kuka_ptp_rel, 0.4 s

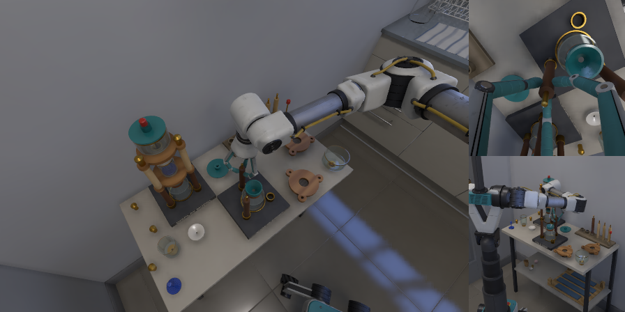R joints 63 60 -74 112 69 -85 -40, 552 -325 165, 9 -3 -100, 0 100 -3, 17, tips 0 -14 199, 13 8 199, -13 8 199. Torso joints 422. Base. Camera 395 33 835, 26 -50 -83, -92 -40 -4

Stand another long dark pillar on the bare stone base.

PTP_REL {A1 -0.25, A2 -0.06, A3 -0.08, A4 -0.23, A5 -0.21, A6 0.28, A7 -0.11}
GRIP(2.0)
SET_index({index_x -0.3, index_y -0.6, index_z -1.0})
SET_middle({middle_x 1.0, middle_y 1.4, middle_z -0.7})
